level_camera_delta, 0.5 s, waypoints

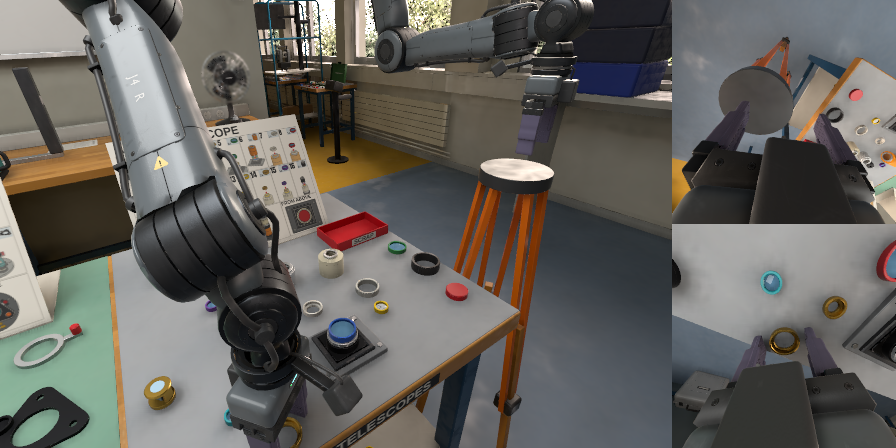R -80 415 238, 0 100 0, 33 0 94, 57. L 383 194 663, 0 100 0, -68 0 -74, 94. Base. Camera 1272, -2 48 88, 100 4 0

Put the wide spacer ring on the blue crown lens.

R500500500500501500480 L500500500
